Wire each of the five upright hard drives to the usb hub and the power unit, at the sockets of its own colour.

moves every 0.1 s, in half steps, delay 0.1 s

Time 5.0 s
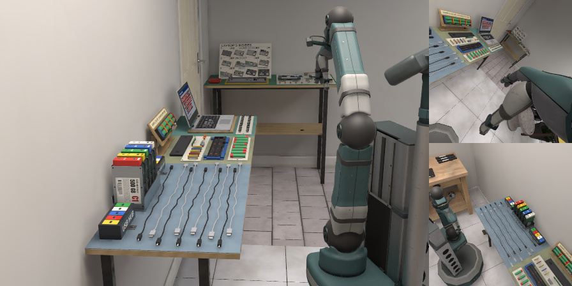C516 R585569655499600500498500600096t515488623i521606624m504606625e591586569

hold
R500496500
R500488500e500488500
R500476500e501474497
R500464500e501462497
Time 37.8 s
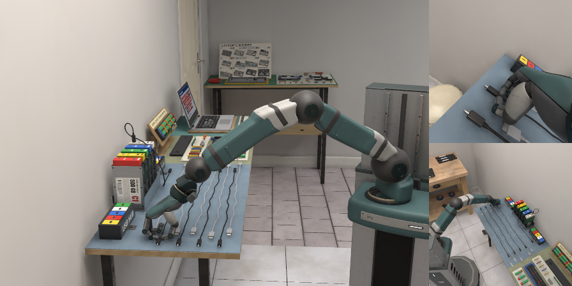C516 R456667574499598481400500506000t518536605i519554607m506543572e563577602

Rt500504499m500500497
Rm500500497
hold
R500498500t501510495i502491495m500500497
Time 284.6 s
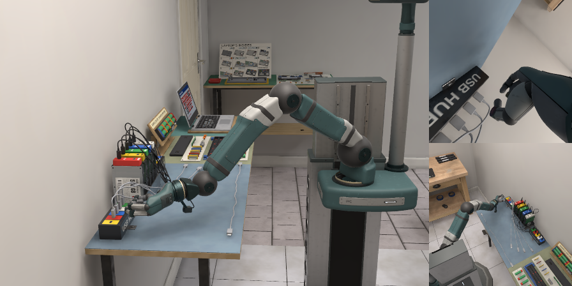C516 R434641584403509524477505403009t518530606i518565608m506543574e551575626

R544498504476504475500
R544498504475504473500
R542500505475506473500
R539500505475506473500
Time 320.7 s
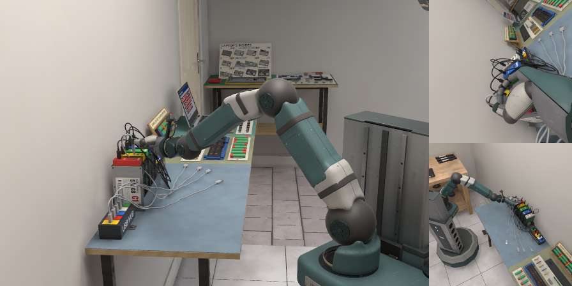C516 R429609634401495510508537593000t517538606i521552608m507545563e537559551

R503506498492502503500
R504508495489502505500
R503510493487502506500
R501510497491502504500
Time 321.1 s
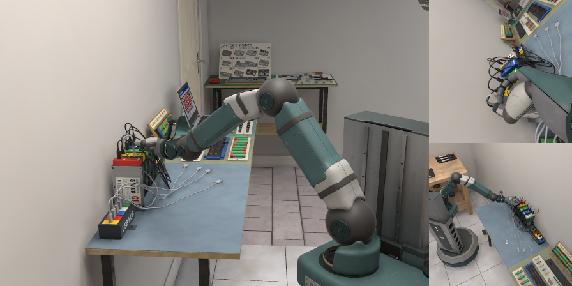C516 R430610633401493512507543590000t517538606i521552608m507545563e537559551

R501508502
R501506504
R501506504
R501504504
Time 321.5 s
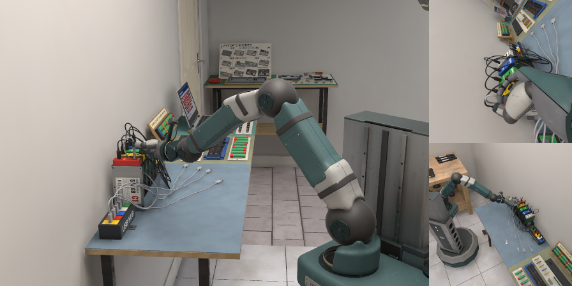C516 R430612633401492513508546588000t517538606i521552608m507545563e536559551

R501504504
R501504502506500501500
R501506497513498501500t501507497
R500506493520498501500t501508496i500491495
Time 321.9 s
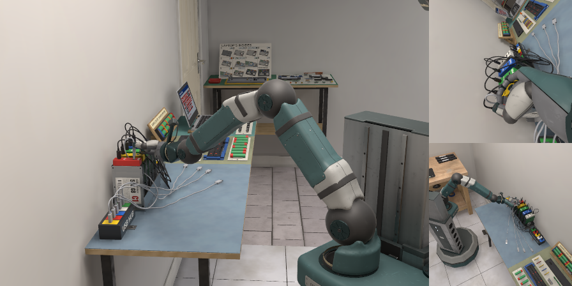C516 R430612634401491512507543590000t518538606i521552608m507545563e536560552

R499506491526496502500t501510495i500490493
R499508491523498502500i501489492
R500512493517498500500t502511494i502488492
R500516493t502512494m500499501
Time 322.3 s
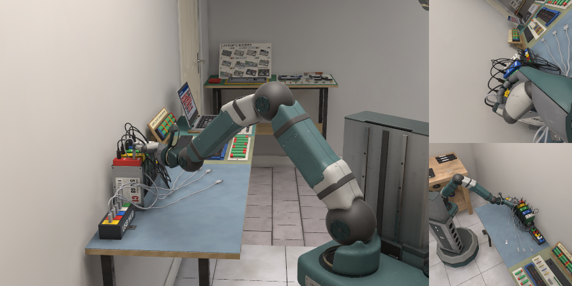C516 R430612633401488509505528596000t518538606i520552609m507545563e534561553

R499520496t501512493i502487491
R498524497t501513493
R498528497t501514492i502486490
R498532497
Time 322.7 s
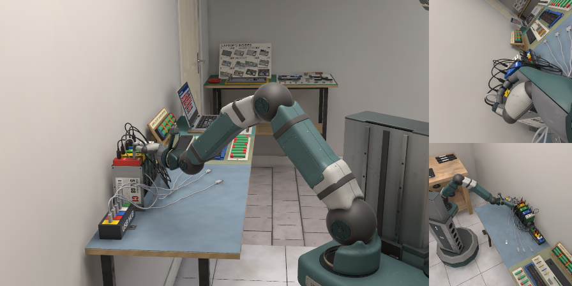C516 R430613632401487508505525597000t519538606i520552609m507544564e534562553

R499534498
R499534498
R499536498t500515491i503485489m500501499
R498538497
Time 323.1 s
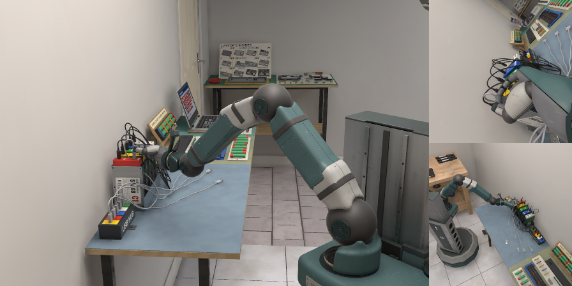C516 R430614632401487508505525597000t520537607i520552609m507544564e533563554

R496504501499500498500
R497496499
hold
hold
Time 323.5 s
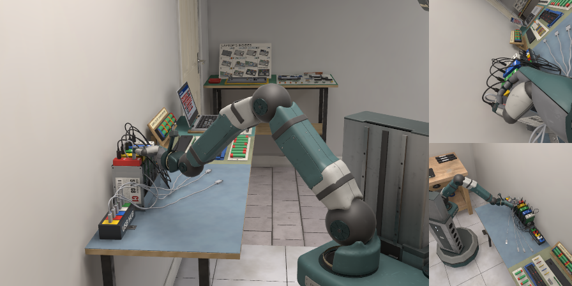C516 R430614632401488508505525597000t518538607i519552609m507545563e533563554

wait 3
R499500498497500499500t501511493i502490491m500500502
Rt500502498i500501496m500500504
R500500500500500500500t500495500i499509498m500497509
Rt500493501i499510499m499498509
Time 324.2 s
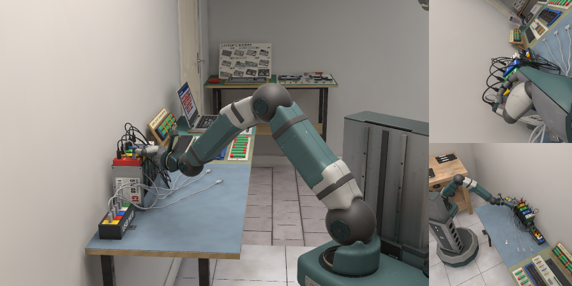C516 R430614632401488508505526596000t518538606i520553609m507545565e533562553

Rt500491502i498509500
Rt500496500i499506500
Ri499501500m500501502
R502500499
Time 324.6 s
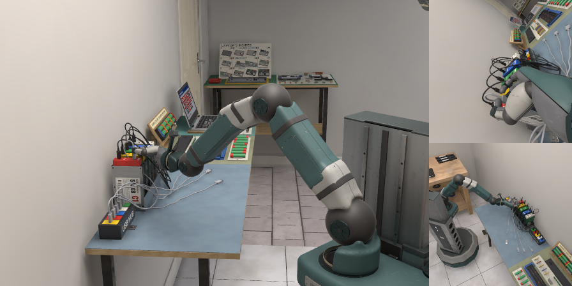C516 R430614632401488508505526596008t518530607i518564607m506543573e533563554

R509498499m500500501
R518498498500502500500
R529496497i500499500
R535490495500504500500
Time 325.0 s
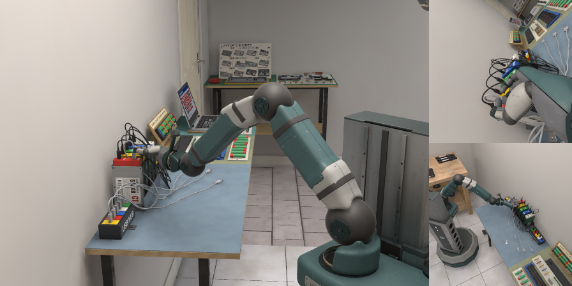C516 R432614632401488509505526596008t518531606i518564608m506543574e534562553

R544486494500504500500
R548484497502504499500
R543492510505506489500t500502499i500498499m500500499
R536502524510506479500t500500501i500499500m500501500
